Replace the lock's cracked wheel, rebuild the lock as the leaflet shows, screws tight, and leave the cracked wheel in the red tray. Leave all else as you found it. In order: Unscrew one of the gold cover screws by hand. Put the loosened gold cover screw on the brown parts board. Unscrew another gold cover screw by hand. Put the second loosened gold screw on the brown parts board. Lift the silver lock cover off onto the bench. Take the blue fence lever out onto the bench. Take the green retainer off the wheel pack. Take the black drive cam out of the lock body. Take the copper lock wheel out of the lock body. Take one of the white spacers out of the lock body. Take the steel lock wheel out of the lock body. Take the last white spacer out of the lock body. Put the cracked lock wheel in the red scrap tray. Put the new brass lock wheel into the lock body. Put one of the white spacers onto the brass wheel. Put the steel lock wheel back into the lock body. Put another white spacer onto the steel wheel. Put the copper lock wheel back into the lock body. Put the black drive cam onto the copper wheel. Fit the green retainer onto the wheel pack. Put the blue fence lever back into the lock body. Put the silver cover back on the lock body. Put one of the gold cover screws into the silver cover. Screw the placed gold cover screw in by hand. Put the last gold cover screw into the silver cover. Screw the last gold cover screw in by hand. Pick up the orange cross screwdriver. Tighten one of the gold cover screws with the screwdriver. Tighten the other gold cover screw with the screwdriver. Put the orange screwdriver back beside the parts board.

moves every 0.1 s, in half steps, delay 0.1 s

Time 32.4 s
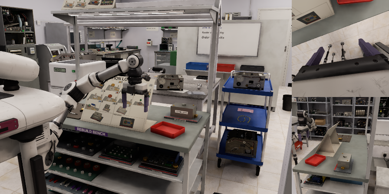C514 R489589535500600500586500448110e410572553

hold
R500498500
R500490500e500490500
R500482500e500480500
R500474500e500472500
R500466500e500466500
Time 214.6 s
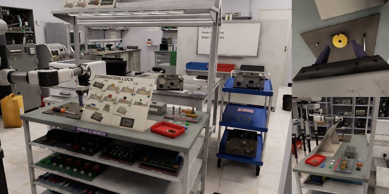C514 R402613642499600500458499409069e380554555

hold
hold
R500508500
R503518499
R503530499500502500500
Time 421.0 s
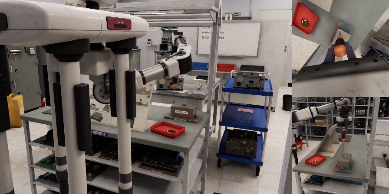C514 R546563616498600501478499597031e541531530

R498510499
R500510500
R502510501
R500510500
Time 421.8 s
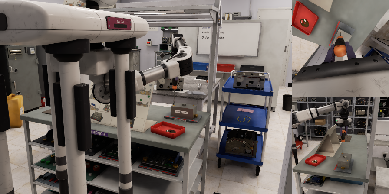C514 R546566615498600501478499597031e542532529

hold
hold
hold
R499504502500522500500
R500506500500546500500
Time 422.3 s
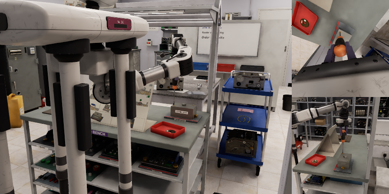C514 R546566615498600501478499597031e542532529

R500506500502554501500e501494494
R500506500502556501500
R500506500500556500500
R500506500500556500500e500494496
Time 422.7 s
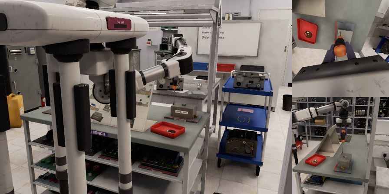C514 R546566615498600501515499599031e542531528

R500506500502556501500
R500506500502556501500
R500506500502556501500e499490493
R500506500502556501500
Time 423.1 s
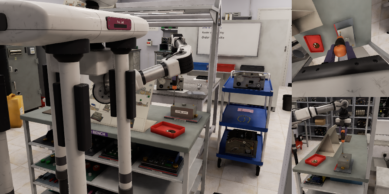C514 R546566615499600502554499584031e542530527

R500508500502556501500
R499506502501556498500e498490495
R499506502501556498500
R500506500500556500500
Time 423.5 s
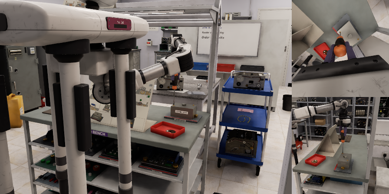C514 R546566615500600502584499555031e541527526

R502506501502554501500e498488495
R502506501503556499500
R499506502501558498500
R501506503501558498500
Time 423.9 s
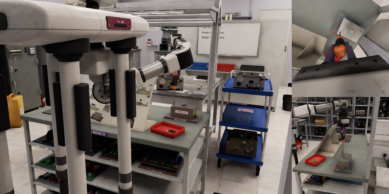C514 R546566614500600502599499517031e540525526

R502506501501556498500e495486498
R502506501503556499500
R502506501503558499500
R501504503501556498500e494486499
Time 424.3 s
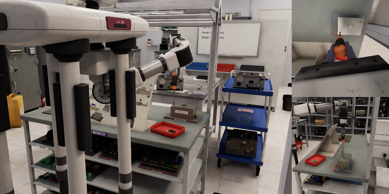C514 R545566615501600502597499476031e539522526

R501504503501544498500
R502506501501530498500e504508502
R502504501501524498500
R504504502500522500500e504512500
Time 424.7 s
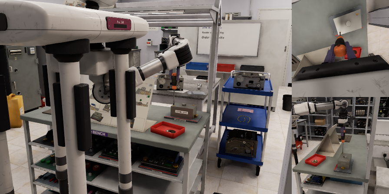C514 R545566615502600501586499448031e539521526

R504504502500522500500
R502504501501524498500
R502504501501524498500
R502504501501522498500
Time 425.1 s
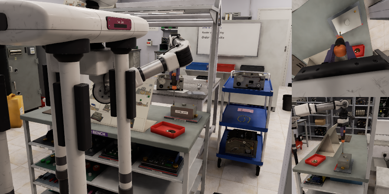C514 R545566615502600500578499437031e539523526

R502504501501522498500
R503504499501524498500
R503504499502524501500
R504504502500524500500
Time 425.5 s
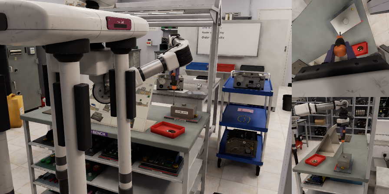C514 R545566615502600500568499427031e539522526

R502504501500524500500
R502504501501524498500
R502504501501524498500e496490498
R502504501500524500500
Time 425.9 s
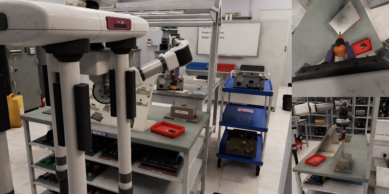C514 R545566615502600500557499418031e539522526

R502504501500524500500
R502504501500524500500
R502504501500524500500
R500500500500496500500
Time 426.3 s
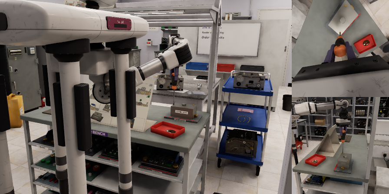C514 R545566615502600500546499411031e538520527

hold
hold
hold
hold
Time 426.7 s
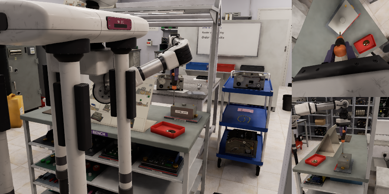C514 R545566615502600500547499412031e538521527

R500492500500500500505
R500484500
R497476503500498500500
R490472507500496500500
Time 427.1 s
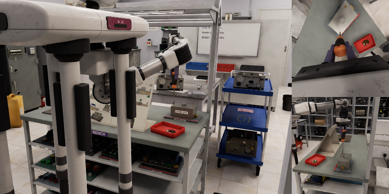C514 R545564615502600500547499412031e538520527

R476478520500490500500e488486521
R458488536500480500500e484490535
R431496555500470500500e480498554
R410500569500464500500e474506572
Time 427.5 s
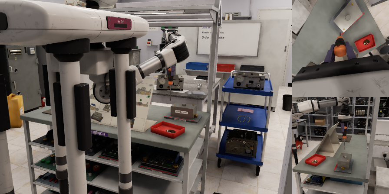C514 R538560621502600500557499418031e536518532

R398500575500458500500e466506581
R391500576500456500500e458506584
R388498572500456500500e451506583
R387500570500456500500e445506583
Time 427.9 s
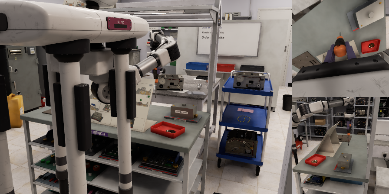C514 R515560638502600500580498440031e528519548

R386500567500456500500e440508580
R383500564500456500500e432508577
R381500560499456502500e426508572
R379500555499454502500e419508569
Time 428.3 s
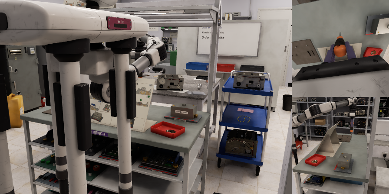C514 R490560652502600499595498470031e515521566

R377500550500454500500e414506560
R374500542502456501500
R371498534502456501500
R370498525500456500500
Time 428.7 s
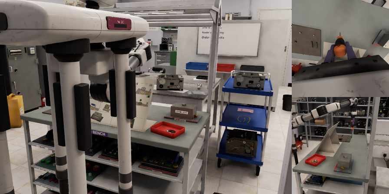C514 R462560663501600500600499504031e496523581

R368500511500456500500e414504529
R367500497502456501500e422498522
R371502479502456501500e438500516
R375506461500456500500e454502510
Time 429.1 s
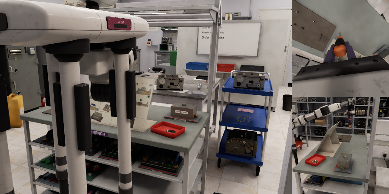C514 R433560664501600500593499537031e477524588

R383514443498456499500e472502505
R393522425498456499500e488502503
R402528410496456498500e492504503
R409534400492456494500e483506503
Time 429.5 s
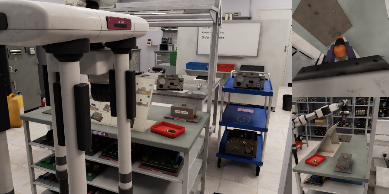C514 R408564651502600500575498566031e470525589

R420540396490458489500e471510507
R429544400488460483500e459512508
R440546420486468483500e443516509
R450546446485478480500
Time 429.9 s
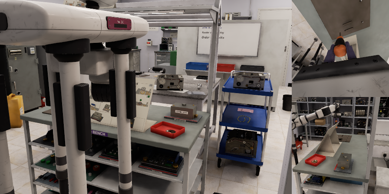C514 R391573629512599495551498586031e464527591

R458546477486488478500
R461544500487494476500
R465542510489498475500e399518490
R467540514491500476500e392512482
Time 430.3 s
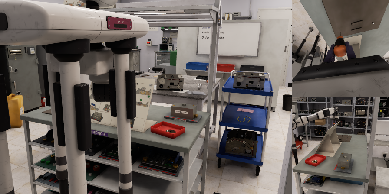C514 R382583625530594485543501590031e446533592

R471532515491500476500e390518472
R475524513492500479500e391514464
R480514511e430506471
R483510508502500501500e473504488
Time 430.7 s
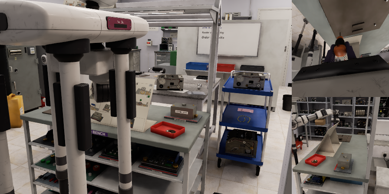C514 R375590628545587478543500590031e422536586

R481516509505500509500
R472526514507498514500
R462538520509498519500
R459548523512500523500
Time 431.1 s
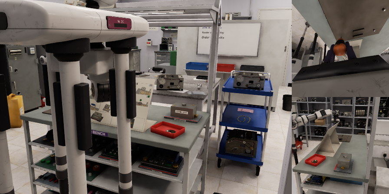C514 R370593630539590481543501590031e417538584

R460554521513500524500
R460558519513500525500
R464562517511500525500
R468562516511500525500
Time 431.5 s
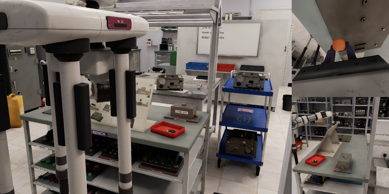C514 R362605635524596489543499590031e418542585

R472564514511500525500
R479562512511500525500
R483556508509500524500e546510519
R489544504507500519500e537506515
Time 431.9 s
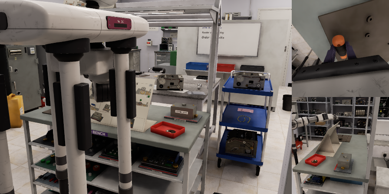C514 R356618637508600497543500590032e424547589

R495528502505500513500e526506512
R497518503e520504505
R499510502502500505500
R499510502501500503518
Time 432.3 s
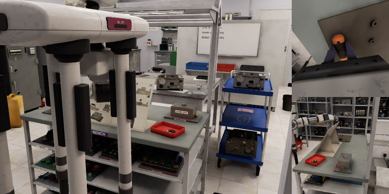C514 R355623638501600499543500590032e429548591

hold
hold
hold
hold
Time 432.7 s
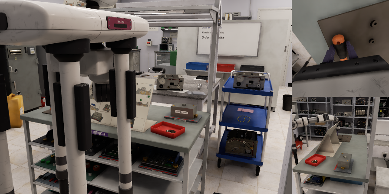C514 R355624638500600499543500590044e430548591

hold
hold
hold
hold
R500488500
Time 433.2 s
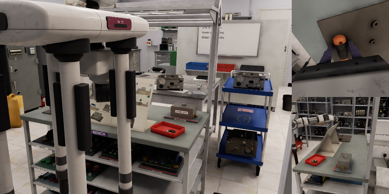C514 R355624638500600500543500590050e430548591

R500472500
R500452500
R500434500500500500540
R500420500e501456494
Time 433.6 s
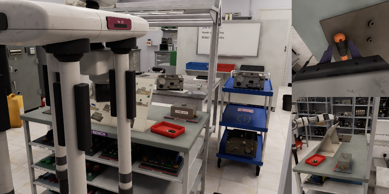C514 R355618638500600500543500590050e431545591

R500412500e498452490
R498416499
R498428499
R500446500
